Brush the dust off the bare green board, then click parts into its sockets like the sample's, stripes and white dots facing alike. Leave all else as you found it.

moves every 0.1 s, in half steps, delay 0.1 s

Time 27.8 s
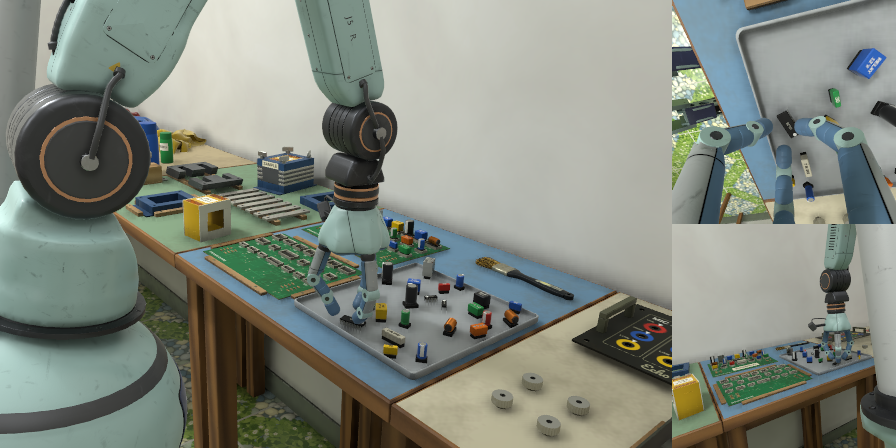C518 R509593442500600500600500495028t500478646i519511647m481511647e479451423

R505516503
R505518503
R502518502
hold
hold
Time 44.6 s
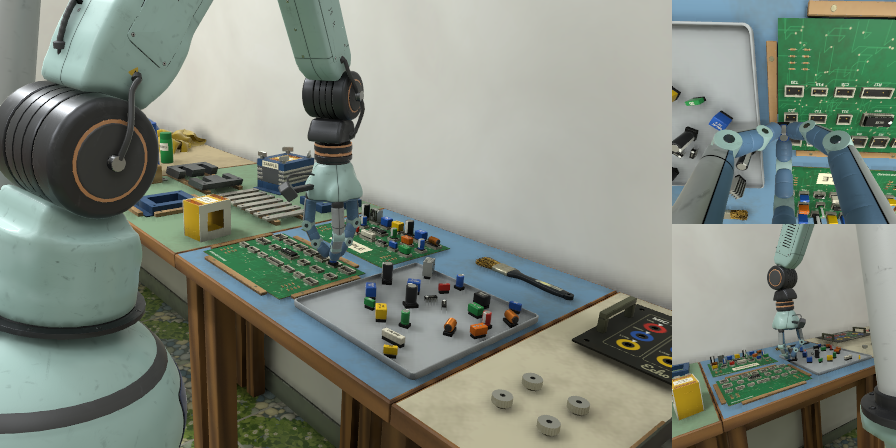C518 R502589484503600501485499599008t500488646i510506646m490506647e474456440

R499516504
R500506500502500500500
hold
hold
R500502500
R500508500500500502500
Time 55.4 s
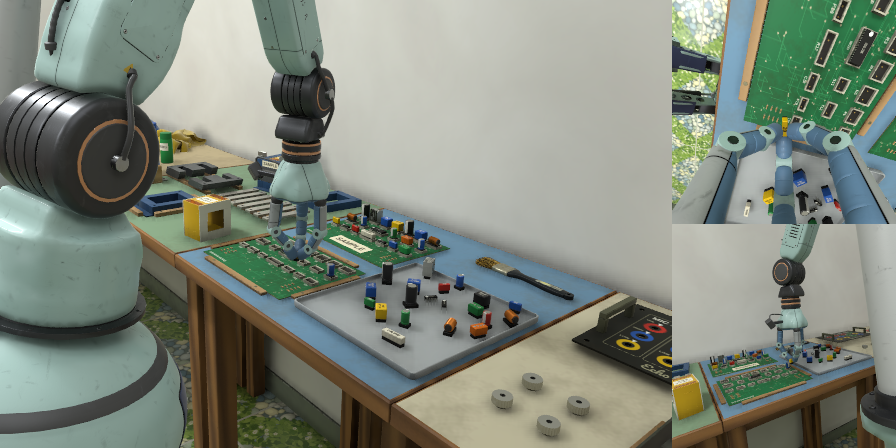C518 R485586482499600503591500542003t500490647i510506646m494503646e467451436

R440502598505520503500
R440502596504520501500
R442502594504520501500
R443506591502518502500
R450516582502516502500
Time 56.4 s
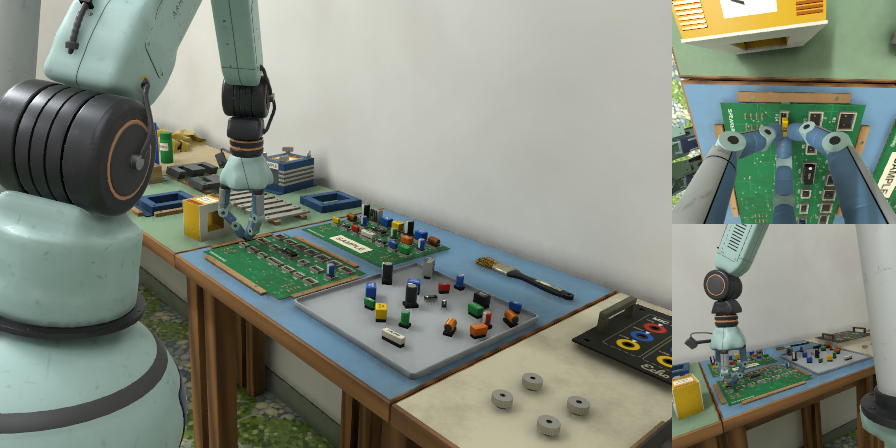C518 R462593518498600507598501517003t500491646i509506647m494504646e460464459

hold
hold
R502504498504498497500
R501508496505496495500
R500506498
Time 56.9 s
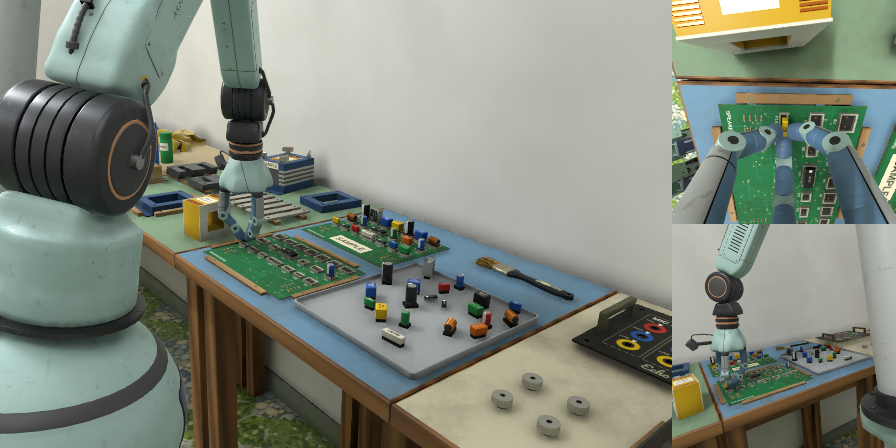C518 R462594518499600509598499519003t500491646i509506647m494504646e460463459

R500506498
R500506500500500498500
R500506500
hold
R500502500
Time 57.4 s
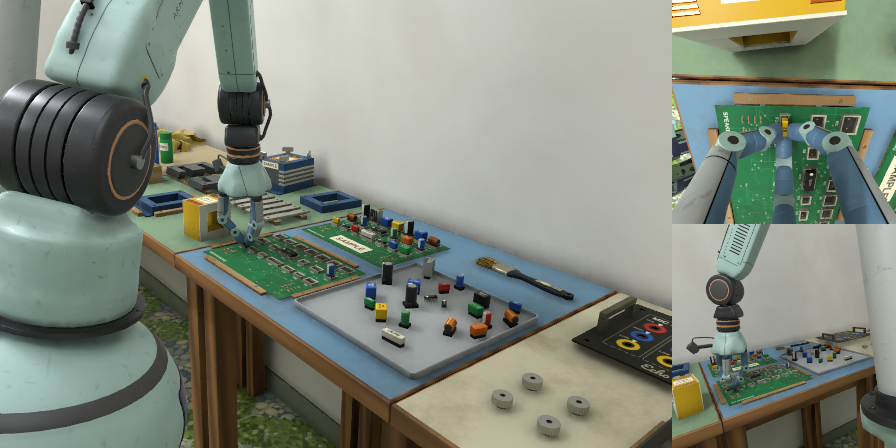C518 R462595518501600509598498519003t500491646i509506647m494504646e459464460

hold
hold
Rt500506497i492495495m506498497
Rt500508496i490494494m508496495
Rt500502499i497498498m503499498
Rt500498500i502501500m498501500
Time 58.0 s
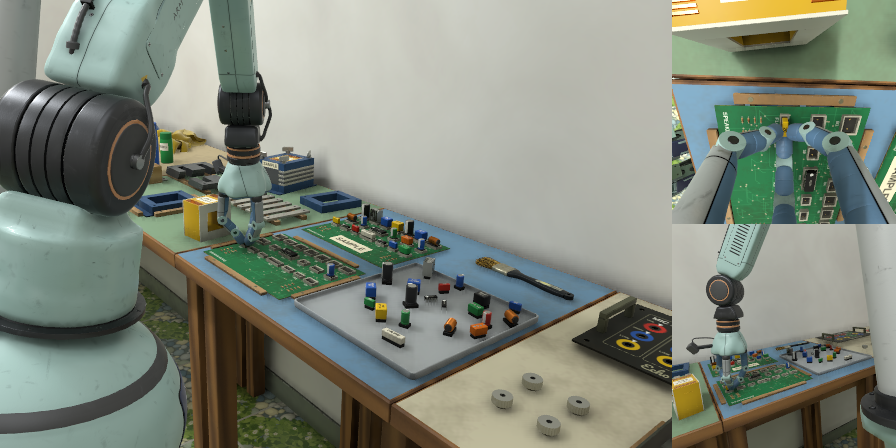C518 R462595518501600509598498519001t500491646i509507646m495504646e459464460

Rt500496500i504502500m496502500
Rt500494500i505502500m495503500
Rt500494500i505502500m493504500
Rt500497500i502500500
Rm497502501
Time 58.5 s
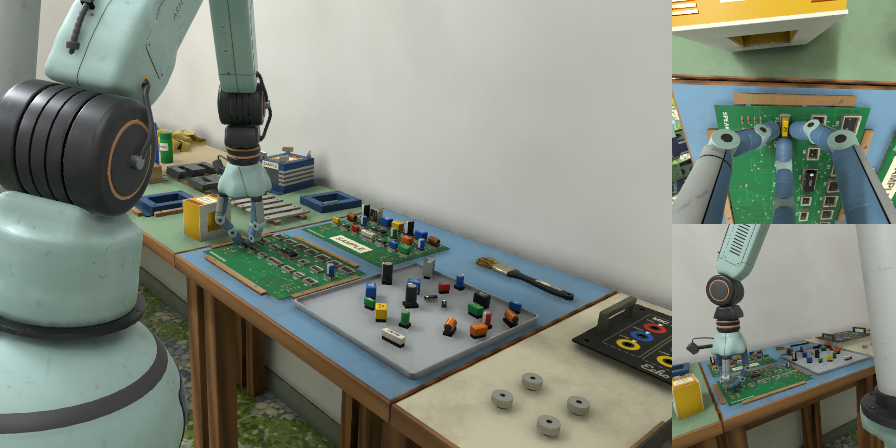C518 R462595518501600509598498519015t500484646i514509646m489507646e459464460

hold
hold
R500498500
R500492500
R500484500
R500480500
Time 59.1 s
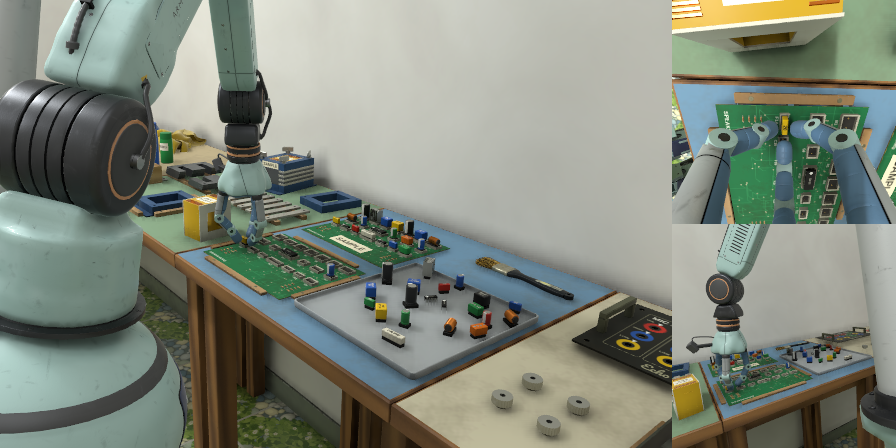C518 R462594518501600509598498519016t500484646i514508646m487508647e459463459

R500480502500498500500t500504500i497498500m504497500
R498486502498486500500
R496492503494472501500t500504500i496498500m505497499
R493498505492456499500t500504500i496498500m505497499
R491500508490446500500t500504500i496498500m504497500
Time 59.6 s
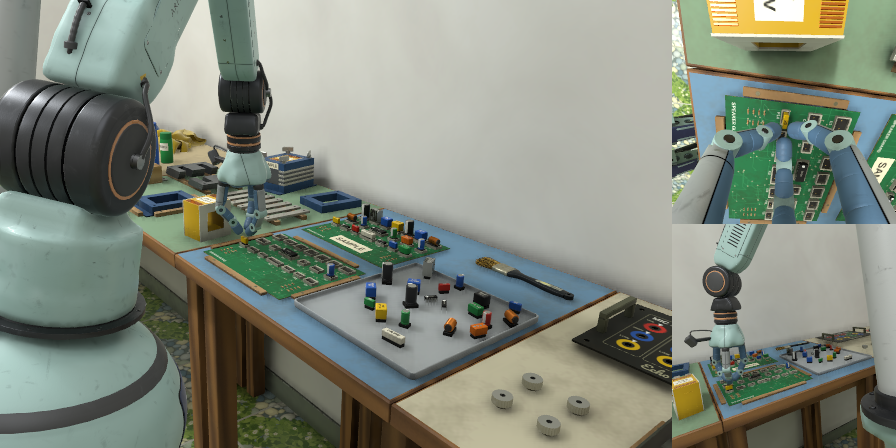C518 R461590518499600506592498539006t500489646i510506646m491505646e459462459

R493500505492452499500t500504500i496498500m504498500
R497500505494464499500t500504500i496497500m504498500
R498506502496480499500t500505500i496497500
R498510500t500504498i495497497m506496497
R498512500t500505498i494497497m507496497
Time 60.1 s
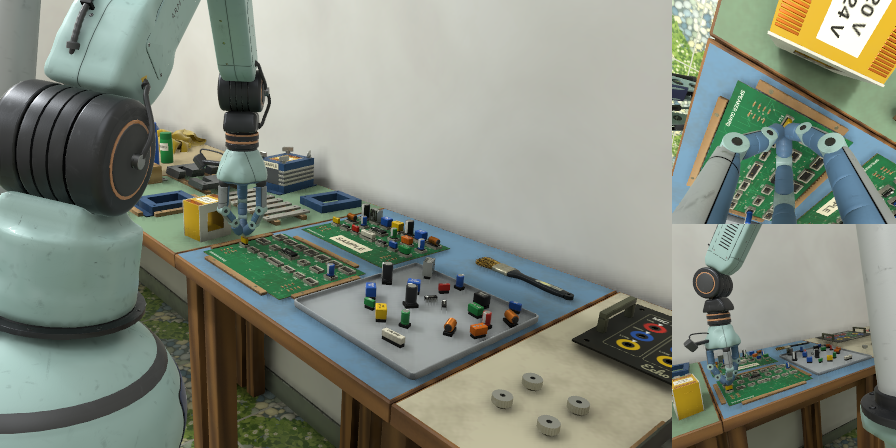C518 R460591519499600500578501563000t500493647i507504648m494504648e458465461

R500514500i494496496m507496496
R500516500t500505498i494497497
R500520498i494497497
R500528498
R500532498
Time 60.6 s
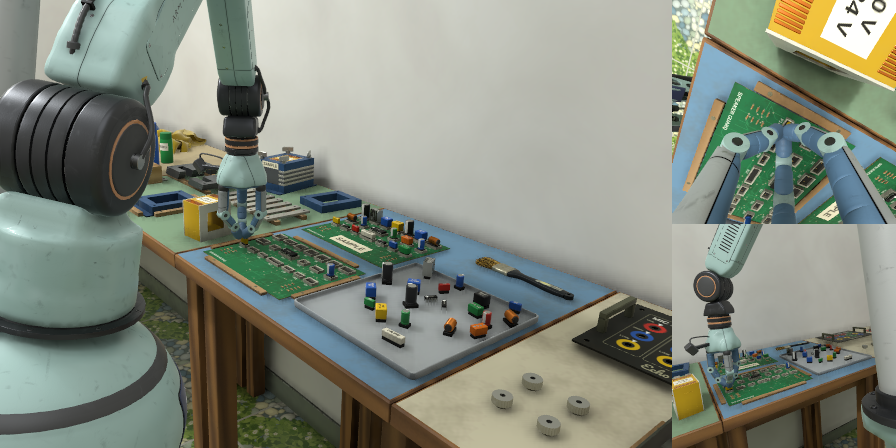C518 R460593519500600501578500563000t500492648i506502646m495502646e458466462

R500534498t500505497i495498498m505498498
R498536498i496499499
Rt500505497i496499499m505499499
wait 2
R497522496t500504498i498500500m504500500
R499504496t500499499i502502501m499503501
R505476495498506500500t500494499i506504501m493506501
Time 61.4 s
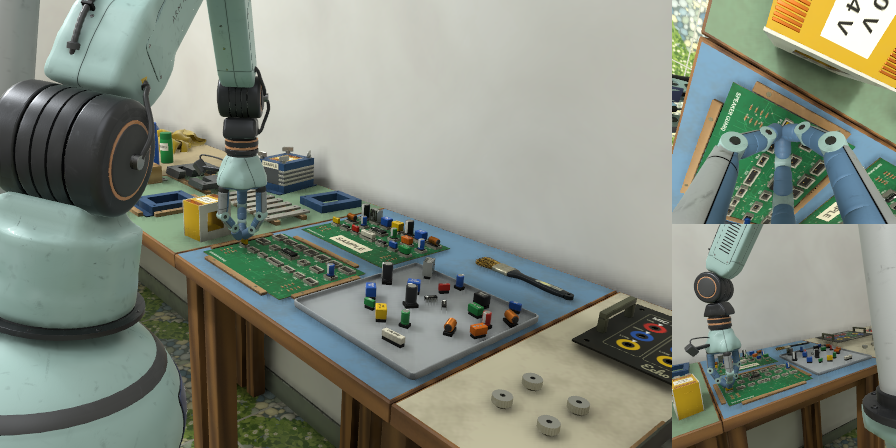C518 R460593519500600501578500563000t500491647i507503645m495502645e458465462

R516450489500516500500t500493500i507504501m491506501
R535442478500532500500t500486500i513508501m486508501
R549458467500548500500i510506501
R560480461498558500500t500493500m493504500
R568492457498562500500i502502500
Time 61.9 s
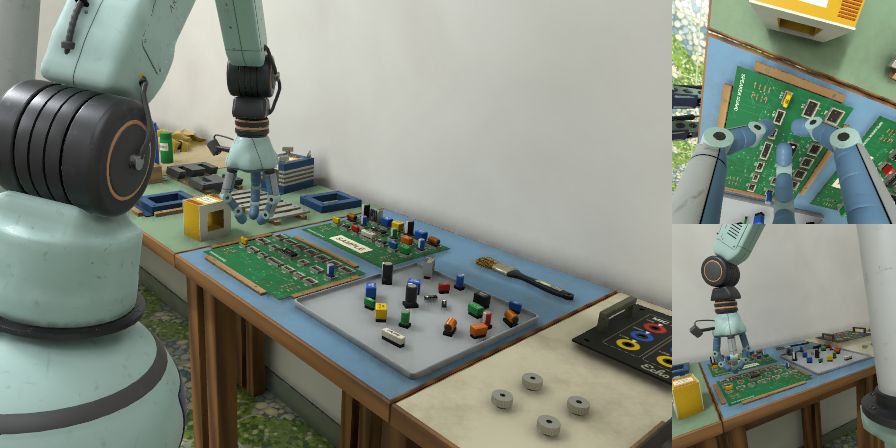C518 R468583514500600501592500538029t500477646i519510647m481511647e461458452

R569498455500564500500
R567500456500564500500t500501500
R565502456498564500500i499500500m501499500
R565500456498564498500
R568500457500562498500
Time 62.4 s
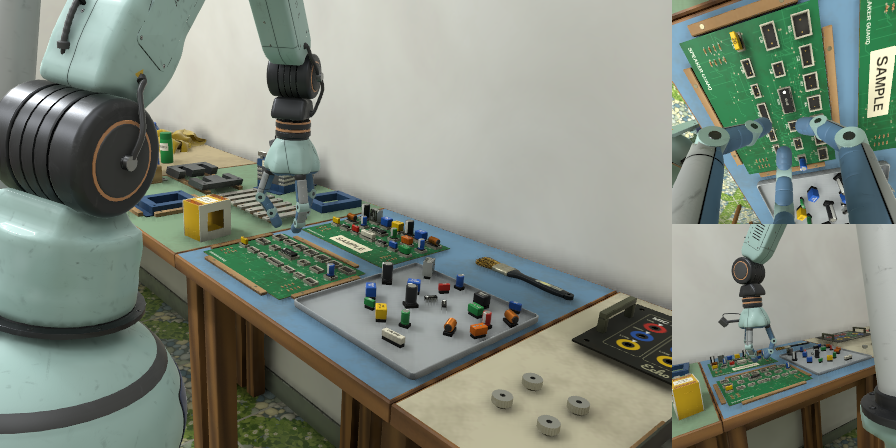C518 R487582502499600500598501478030t500477647i520511647m480512646e469456445

R569500455500564498500
R567500456498564498500
R565500456498562498500
R565502456500562500500
R568500457500564500500
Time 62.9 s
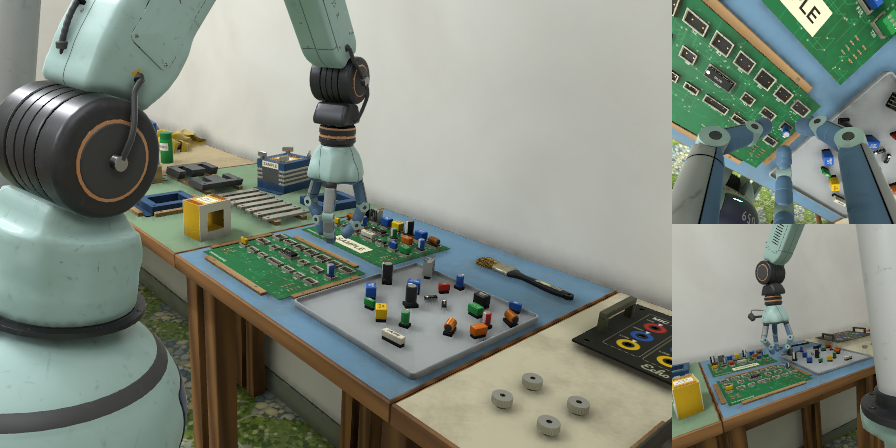C518 R506582490499600500568501426029t500477646i520511647m480511646e475456440

R569500455500566498500
R567502456500564498500
R567502456498562498500
R564502458498560498500
R558508461500556500500
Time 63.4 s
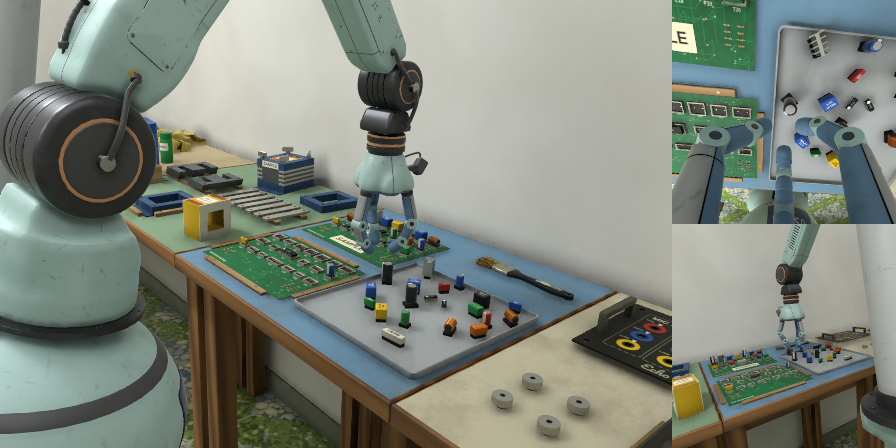C518 R525583478500600501513501401029t500477646i520511647m480511646e483458435

R551514467500550500500
R537518477498534498500
R520522486498518498500
R509514494500508498500
hold
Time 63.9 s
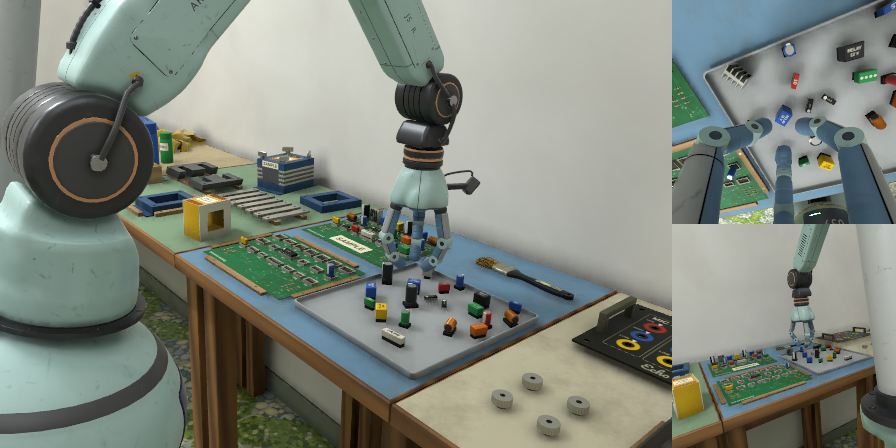C518 R535587471500600500479500402029t500477646i520511647m480511646e488462435

hold
hold
R498514500502500500500
R498528500
R498534502
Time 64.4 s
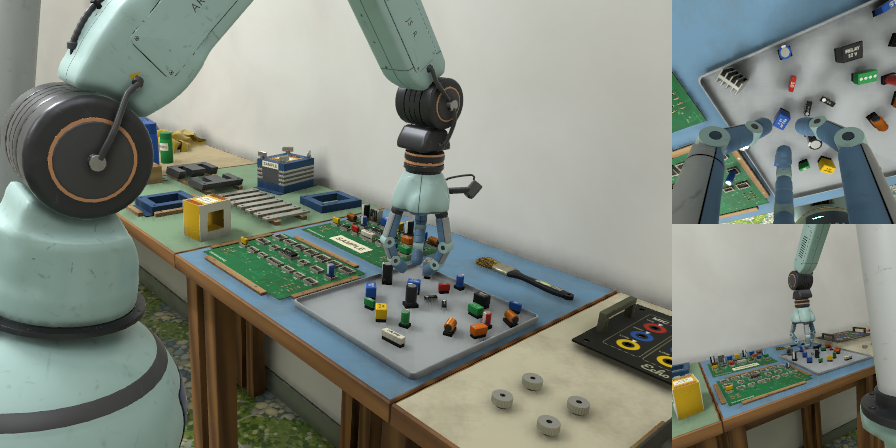C518 R535589471500600501479501402029t500477646i520511647m480511646e489463435

R500532502
R500520500
R500506500
hold
Rt500505500i495497500m504498500
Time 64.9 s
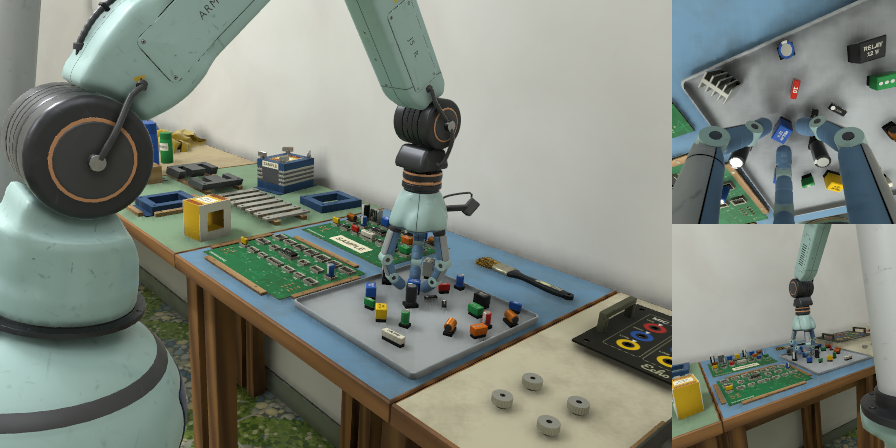C518 R535594471500600501479501402029t500477646i520511647m480511646e491465437

hold
R500502500t500505500i495497500m504498500
Rt500505500i495497500m504498500
Rt500499500i499500500m504497500
Rt500503498i495497497m504498498
Rt500506497i491495495m507496496
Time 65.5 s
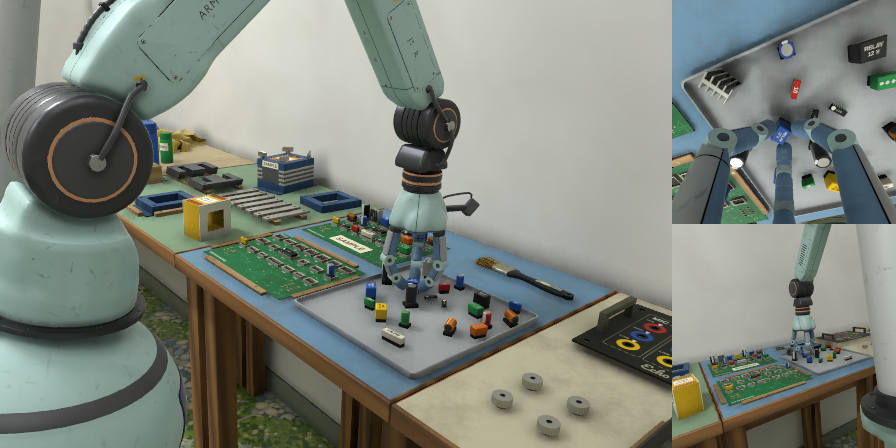C518 R535594471500600501479501402020t500481647i515509648m485509647e491465437

Rt500508496i490494494m509495494
R500500500t500506497i492496496m507496496
hold
Rt500506498i493495497m506496497
hold
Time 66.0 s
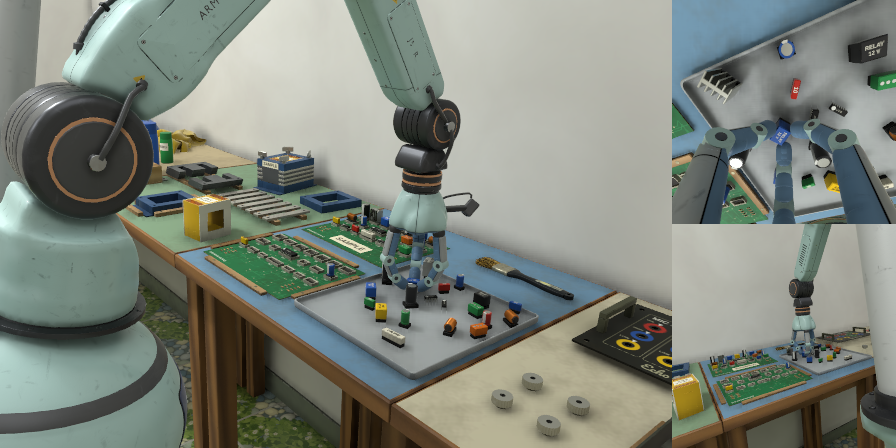C518 R535595471500600501479501402018t500482646i514508646m485508646e491465437

hold
R500498500
R500494500
R500482500
R500470500
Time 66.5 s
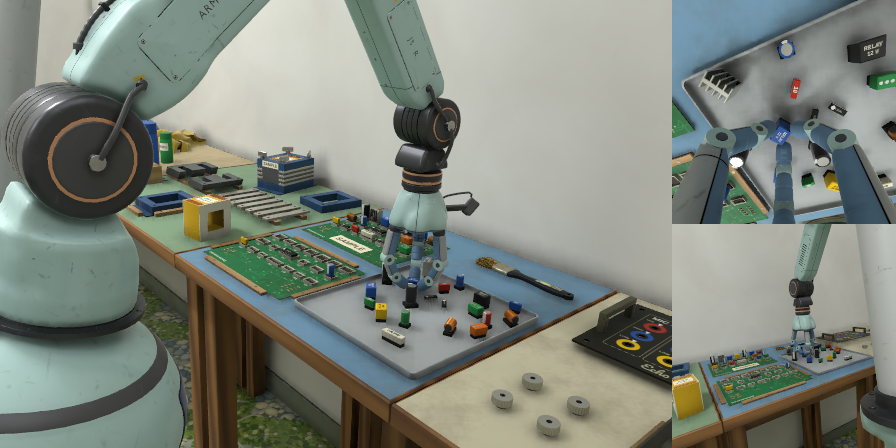C518 R535594471500600501479501402018t500482646i514508647m485508646e491464436

R498456500500498500500
R496448503500492500500
R493456507500480500500
R486472515500466500500
R479486520500452500500
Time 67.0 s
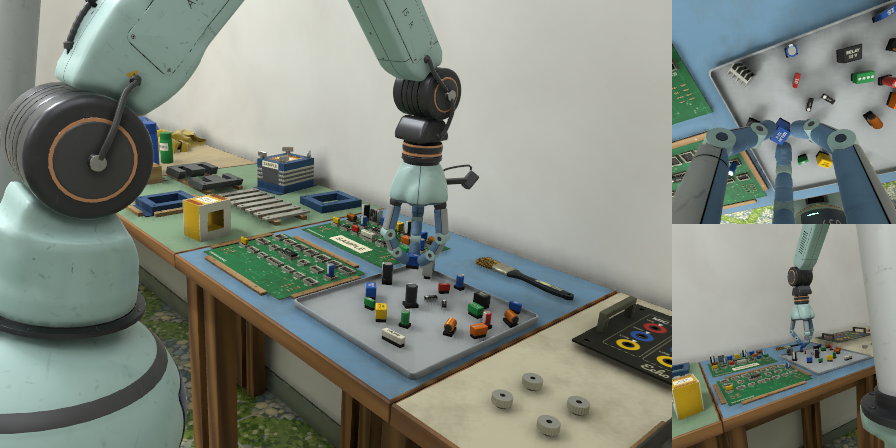C518 R534582472501600501489501401018t500482646i514508647m485508646e485459433

R476494523500442500500i494494496
R474496525500438500500t500507497i493493496m507496497
R472498527500436500500t500508497i491493495m508495496
R472500525500436500500t500509496i490493494m509494495
R472502525500434500500
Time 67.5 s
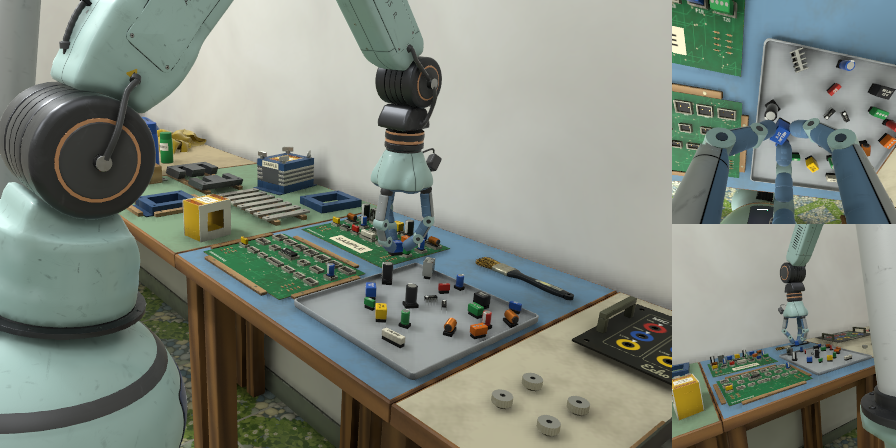C518 R526581479500600501544501410018t500482646i514508647m485508646e482458436

R472500525500436500500
R472500527502436500500
R472500527502436500500
R472500525500436500500
R474500525500436502500
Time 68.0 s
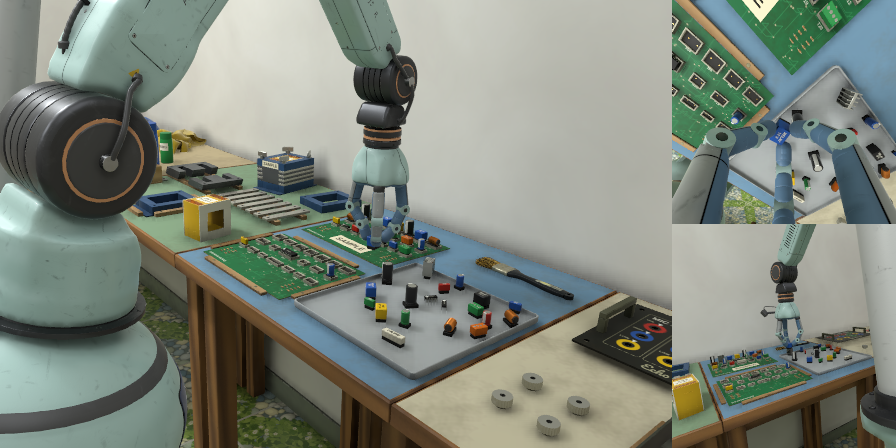C518 R519581486501600502588500452018t500482646i514508646m485508646e479457438

R474500525500436502500
R472500527500434500500
R472500527500434500500
R472500527502434500500
R474500525502436500500
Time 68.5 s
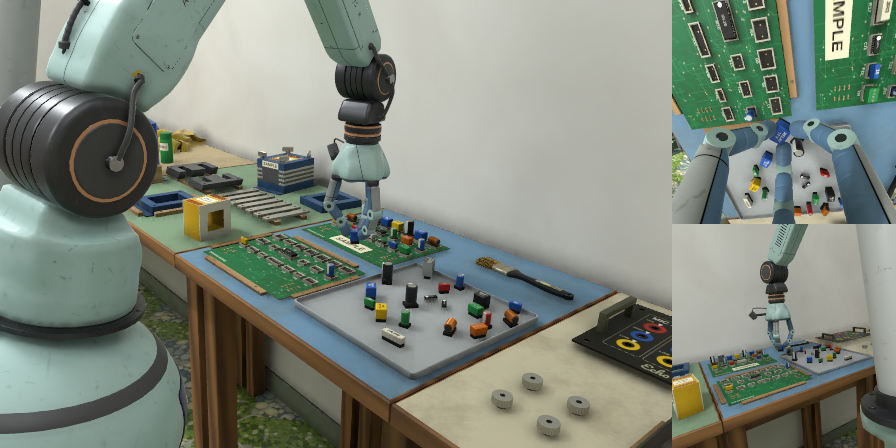C518 R511581493500600501599500512018t500482646i514508646m485508646e476458442

R472506525500438502500
R476516523500442502500i491492495
R479532518500454500500
R484544515500464500500
R492544510500480500500
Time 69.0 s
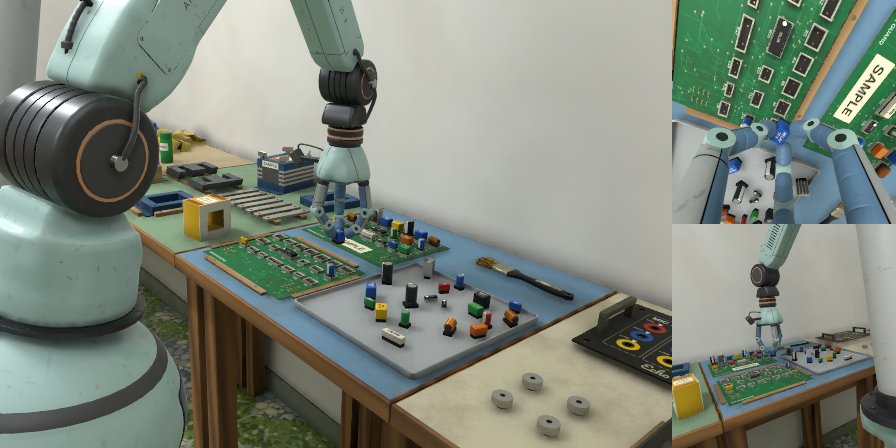C518 R504586499499600501580500560018t500482646i514507646m485508646e476461447

R496536503500492500500
R500520500
R500506500
hold
hold
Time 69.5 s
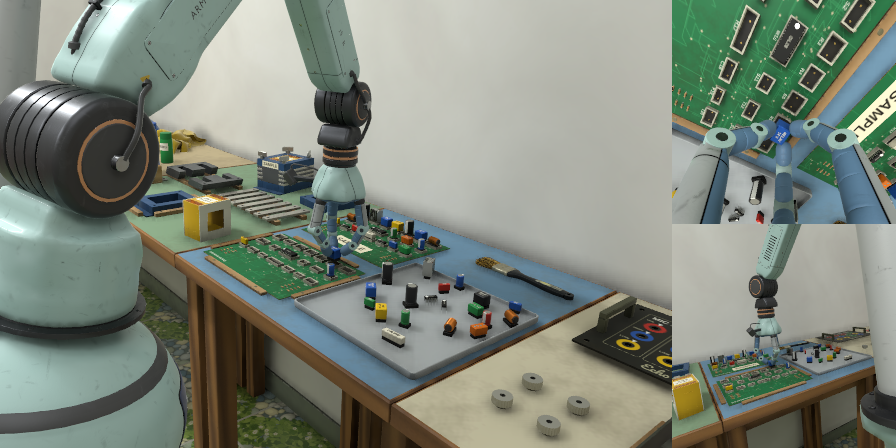C518 R504592500499600501576500565018t500482646i514507646m485508646e478464450

R504504497500502502500
R505506495499502504500m508494496
R504506497
R500506500
R500506500
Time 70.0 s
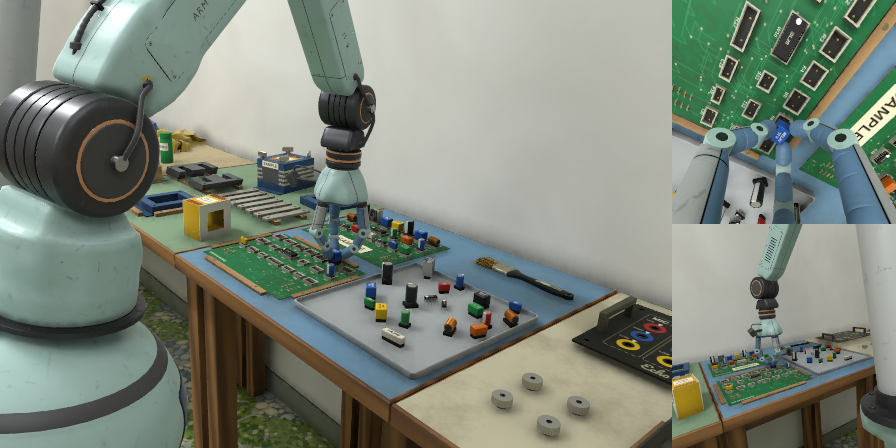C518 R504593499497600500577502564018t500482646i514507646m485508646e479465450

R500506500
hold
R500502500
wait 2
Rt500507497i493494496m506495497
Rt500502499i498498499m502498499
Rt500499500i501501500m499501500
R500500500t500497500i503502500m497502500
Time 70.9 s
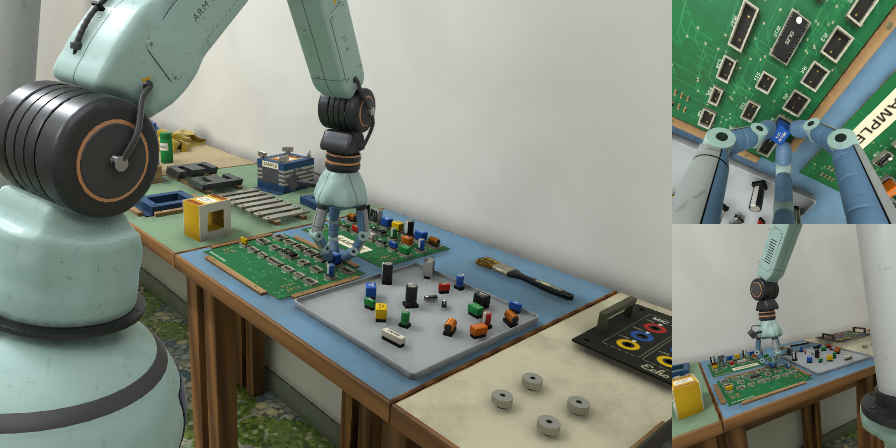C518 R504594499497600500577502564020t500481647i515508647m485508646e479466451

Rt500496500i503502500m497502500
hold
Rt500499500i503502500
Rm499501500
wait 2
R500498500
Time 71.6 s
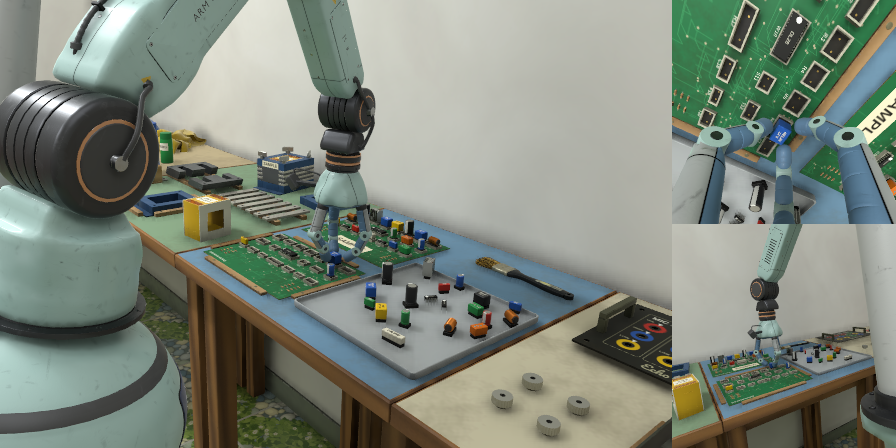C518 R504594499497600500577502564028t500478647i519511647m481511646e479466451

R500490500t500499500m499500500
R500482500
R500480500
R500482500t500505500i496498500m503498500
R498486500500502500500t500505500
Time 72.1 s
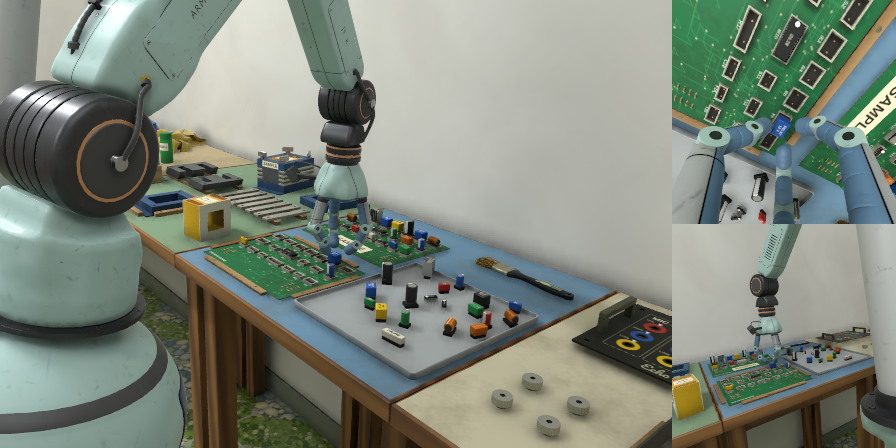C518 R504590499497600500577502564028t500478647i519511647m481511646e478463449

R498492498500502498500t500505500i496498500m503498500
R498496498499502496500t500505500i496498500m504498500
R496498499499502496500t500505500i496498500
R495500497500502498500t500505500i496497500m504498500
R497502496500502498500t500505500i495497500m504498500
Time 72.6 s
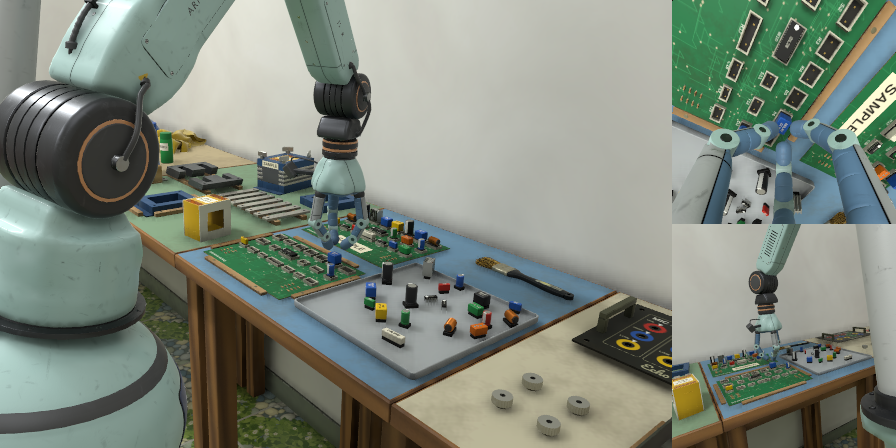C518 R503589499499600500578500563014t500487647i513507647m486508646e476462448

R500506498t500505500i495497500m504498500
R500510500t500505500i495497500m504498500
R500512500t500505500i495497500m504498500
R500514500t500505500i495497500m504498500
R500516500m504498500
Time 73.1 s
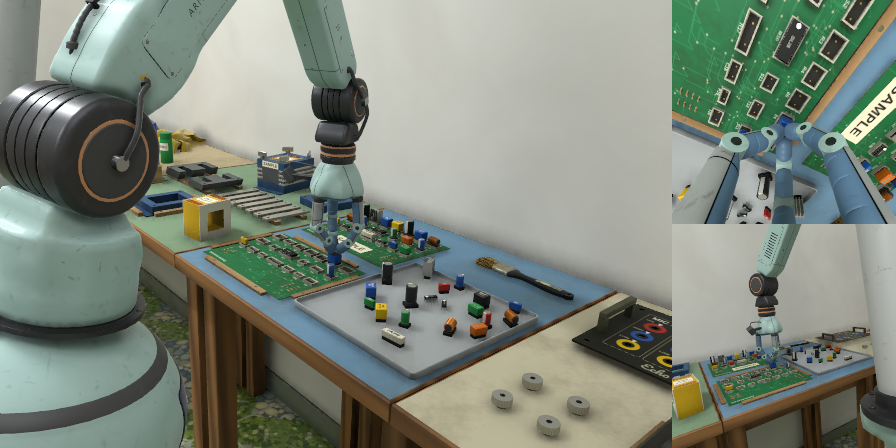C518 R503591499500600500578500562000t500493647i506504647m491505647e477463449

R500520498m504497500
R500528498t500503499m505497500
R500534498t500518489i480489486m519490487
R500536498t500532476i465481466m534481467
R499538496t500541463i457476446m541477448
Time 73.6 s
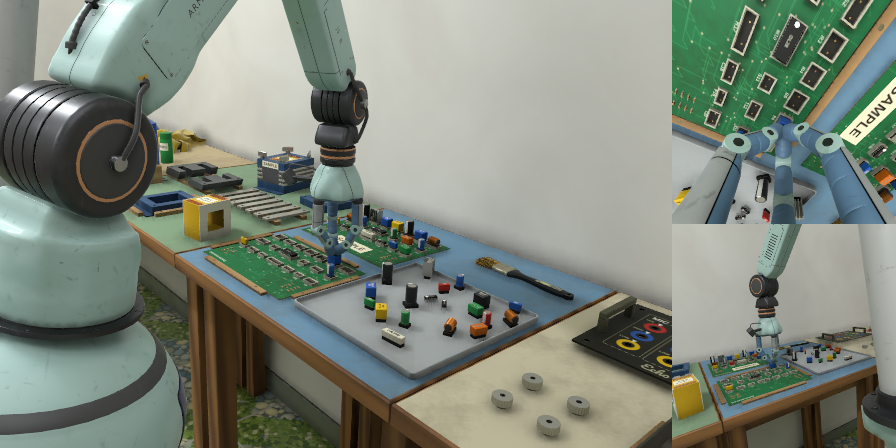C518 R503592499500600501578499562000t500493647i505502646m495503645e477464450

Rt500539465i459476449m540478451
Rm539478452
Rt500538466
hold
R502532500t500538467i460477451m539478453
R502518500t500529477i467481467m532482468
R506500499t500509492i488493490m512493490
R513474492500496500500t500494500i506503501m495503501
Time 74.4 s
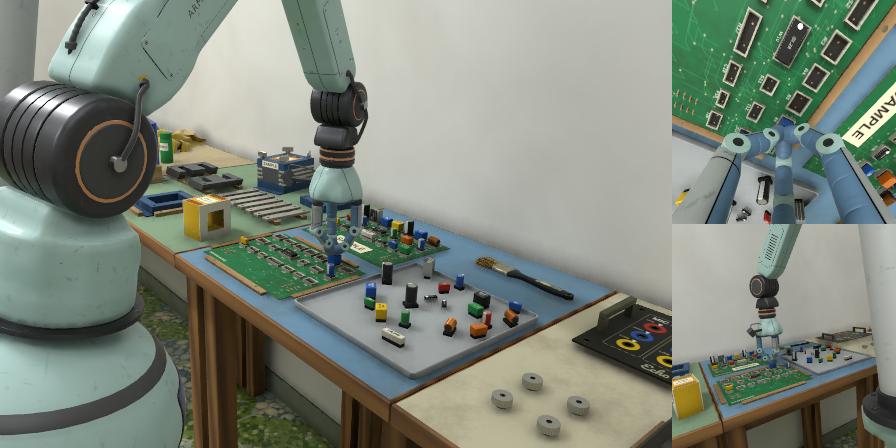C518 R503592499500600500578500562000t500494646i504502645m495502645e477463449

R525448479500490500500t500493501i507504502m494504502
R545448457500480500500t500492501i508506502m492506502
R566468439500472500500i506504501
R579486431500468500500
R582496426500466500500
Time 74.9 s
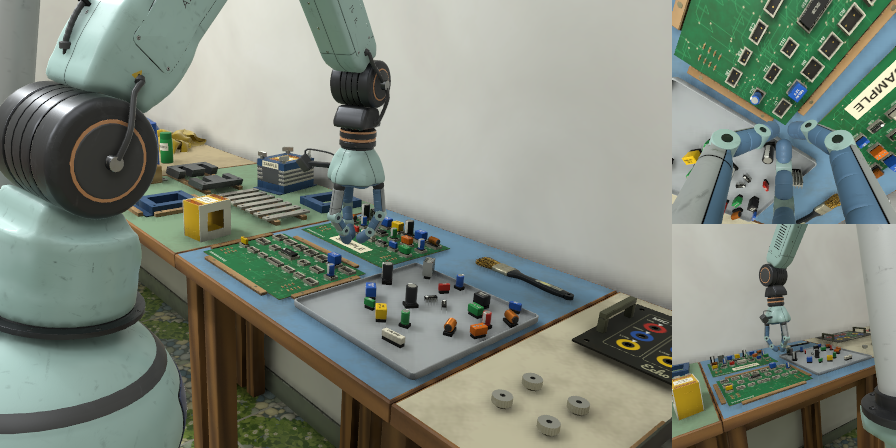C518 R515582488500600501566500575015t500484647i513507646m487508646e479458439

R582500426500464498500
R580502427500464498500
R575508432498468500500
R567514441498472500500
R546520459500480498500
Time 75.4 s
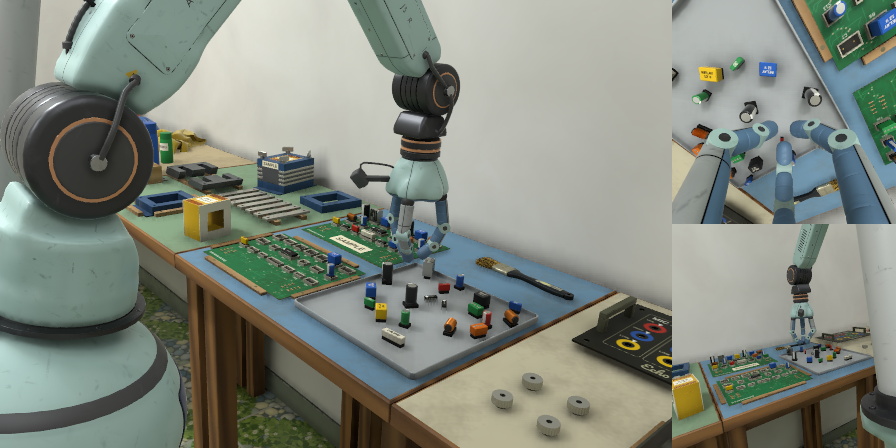C518 R537583469499600501540500592017t500484647i514508646m486509647e489461432

R524522477500488498500
R510516490
hold
hold
hold
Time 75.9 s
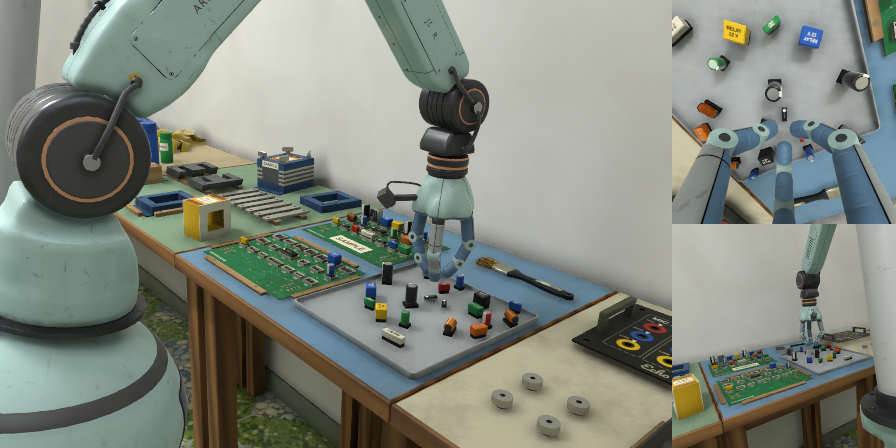C518 R542587465500600501532500595017t500484647i514508646m486509647e491463432

hold
R500512500
R498524502500498500500
R498534502
R500538500
R500534500
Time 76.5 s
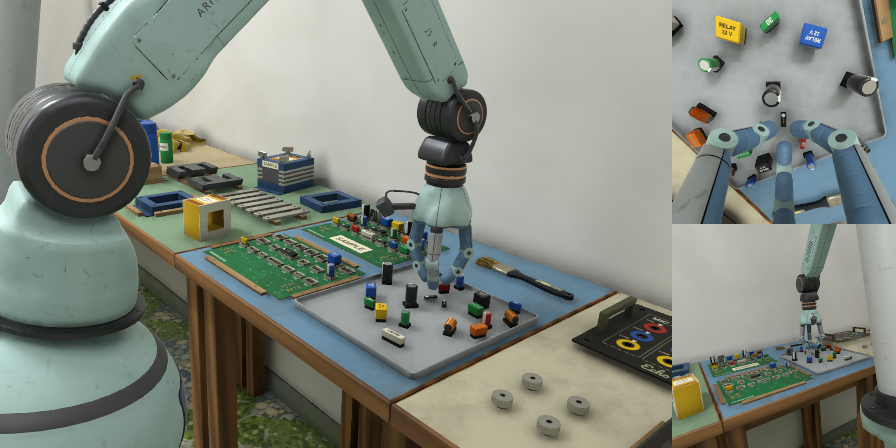C518 R542592465500600500532500595017t500484647i514508646m486509647e494466434

R500526500
R500514500
hold
hold
R500502500t500505500i496498500m504497500
hold
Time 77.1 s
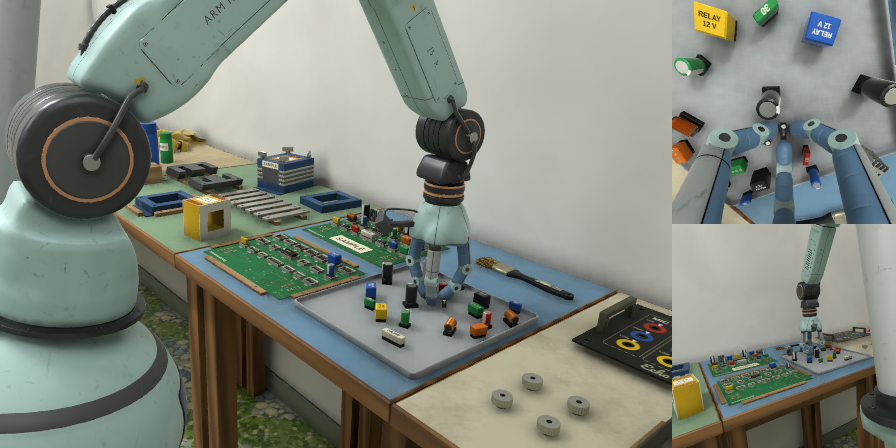C518 R542597465500600500532500595016t500484647i514508646m486508646e496468435

Rt500505500i496498500
Rt500505500i496497500m504498500
Rt500501500i499499500m501500500
Rt500503498i496497497m504498497
hold
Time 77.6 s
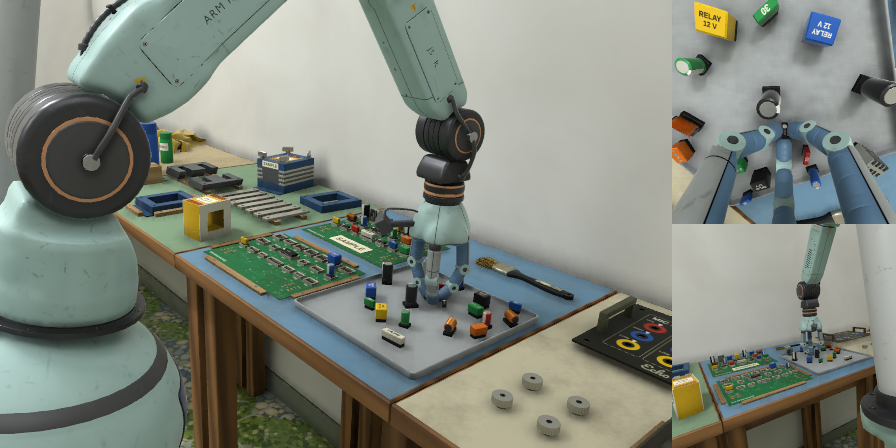C518 R542597465500600500532500595008t500489647i511506647m489506647e496468435

hold
Rm503498499
hold
hold
hold
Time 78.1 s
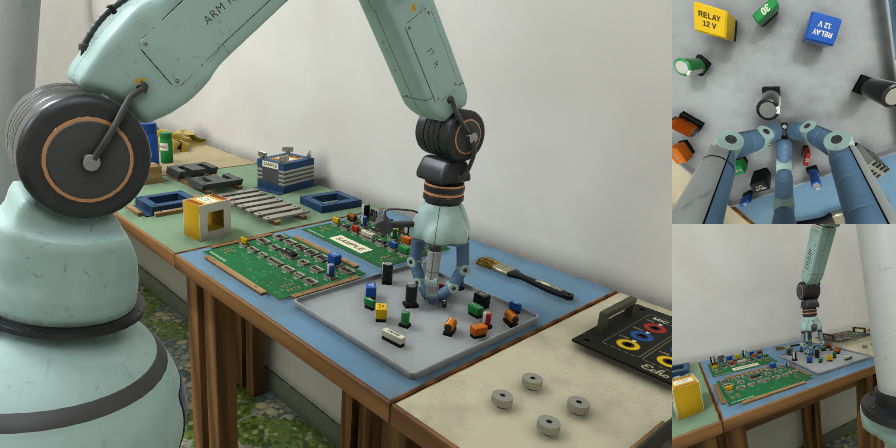C518 R542597465500600500532500595007t500489646i510506646m490506646e496468435

R500500500
R500496500
R500484500
R500470500
R498458500
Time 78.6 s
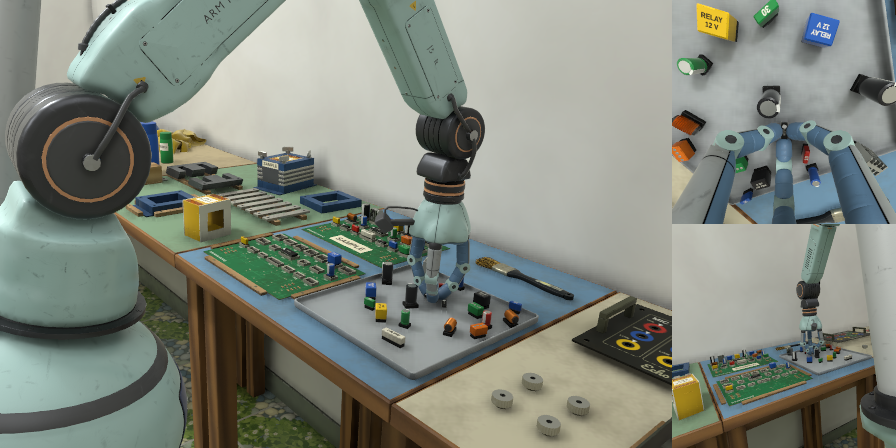C518 R542595465500600500532500595007t500489646i510506646m490506646e494466434

R494450503500502500500
R476456514498510500500
R457468530498518500500
R437480544500526500500
R420490553500534500500
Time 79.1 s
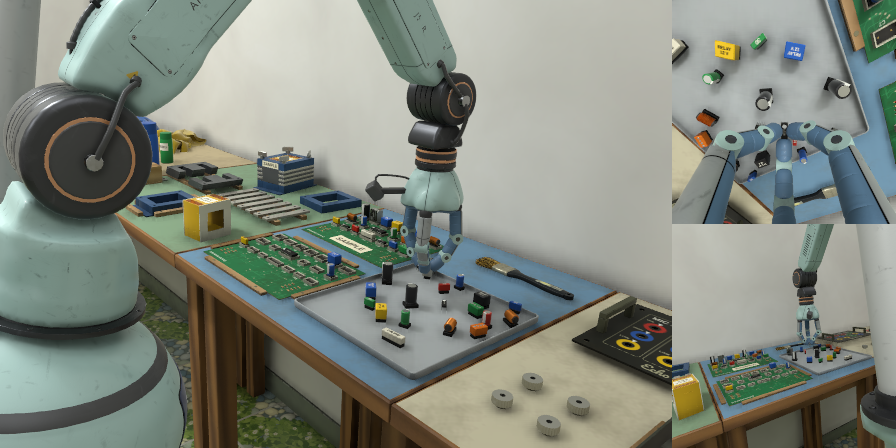C518 R535584469500600500541500591007t500489646i510506646m490506646e486459433

R414496554500536500500
R414498556500536500500
R414500556502536502500
R412500556502536502500
R414500556500536502500
